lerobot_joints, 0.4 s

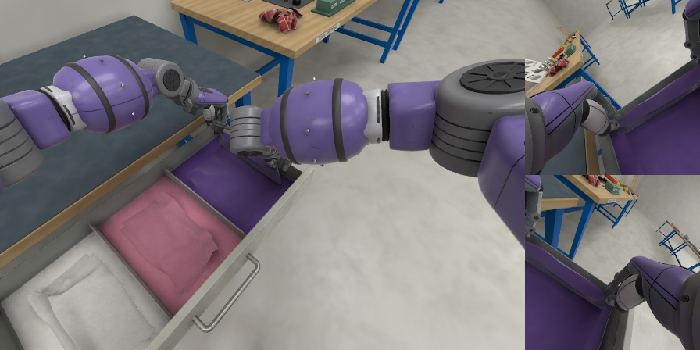R joints 109 7 -110 85 49 -86 121, 543 12 808, 0 0 -100, 85 -53 0, 0, tips 16 41 123, 23 53 125, 4 51 124, -12 48 122. L joints 96 37 -83 63 87 -40 -14, 658 182 809, 0 -1 -100, -81 59 0, 0, tips 16 -41 124, 23 -53 125, 5 -50 124, -13 -48 122. Torso joints 409. Base. Head 6 54. Camera 167 7 1279, 58 6 -81, 10 -99 0
{"right_j1.pos": 109.2, "right_j2.pos": 7.0, "right_j3.pos": -110.3, "right_j4.pos": 85.4, "right_j5.pos": 48.8, "right_j6.pos": -85.7, "right_j7.pos": 121.0, "right_grip.pos": 0, "right_thumb_x.pos": 15.7, "right_thumb_y.pos": 41.2, "right_thumb_z.pos": 123.0, "right_index_x.pos": 22.7, "right_index_y.pos": 53.0, "right_index_z.pos": 125.2, "right_middle_x.pos": 4.4, "right_middle_y.pos": 51.1, "right_middle_z.pos": 123.7, "right_ring_x.pos": -12.3, "right_ring_y.pos": 48.0, "right_ring_z.pos": 122.0, "left_j1.pos": 96.4, "left_j2.pos": 36.7, "left_j3.pos": -83.3, "left_j4.pos": 62.8, "left_j5.pos": 86.7, "left_j6.pos": -40.2, "left_j7.pos": -14.2, "left_grip.pos": 0, "left_thumb_x.pos": 16.1, "left_thumb_y.pos": -41.3, "left_thumb_z.pos": 123.6, "left_index_x.pos": 23.1, "left_index_y.pos": -53.1, "left_index_z.pos": 125.4, "left_middle_x.pos": 4.6, "left_middle_y.pos": -50.2, "left_middle_z.pos": 123.9, "left_ring_x.pos": -12.9, "left_ring_y.pos": -47.8, "left_ring_z.pos": 122.0, "t1.pos": 409.1, "forward.pos": 0.0, "left.pos": 0.0, "turn_left.pos": 0.0, "pan.pos": 5.8, "tilt.pos": 54.4}

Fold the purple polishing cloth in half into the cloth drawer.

{"right_j1.pos": 108.2, "right_j2.pos": 4.4, "right_j3.pos": -113.1, "right_j4.pos": 85.3, "right_j5.pos": 47.0, "right_j6.pos": -86.6, "right_j7.pos": 125.2, "right_grip.pos": 0, "right_thumb_x.pos": 17.8, "right_thumb_y.pos": 62.6, "right_thumb_z.pos": 113.1, "right_index_x.pos": 20.0, "right_index_y.pos": 39.2, "right_index_z.pos": 119.0, "right_middle_x.pos": 4.1, "right_middle_y.pos": 47.3, "right_middle_z.pos": 121.8, "right_ring_x.pos": -12.3, "right_ring_y.pos": 47.9, "right_ring_z.pos": 122.0, "left_j1.pos": 93.8, "left_j2.pos": 39.8, "left_j3.pos": -83.2, "left_j4.pos": 66.7, "left_j5.pos": 84.7, "left_j6.pos": -35.8, "left_j7.pos": -12.9, "left_grip.pos": 0, "left_thumb_x.pos": 17.9, "left_thumb_y.pos": -63.0, "left_thumb_z.pos": 113.4, "left_index_x.pos": 20.0, "left_index_y.pos": -38.3, "left_index_z.pos": 118.9, "left_middle_x.pos": 4.8, "left_middle_y.pos": -45.4, "left_middle_z.pos": 121.6, "left_ring_x.pos": -12.8, "left_ring_y.pos": -47.8, "left_ring_z.pos": 122.0, "t1.pos": 407.3, "forward.pos": 0.2, "left.pos": -0.1, "turn_left.pos": 0.0, "pan.pos": 5.7, "tilt.pos": 54.4}
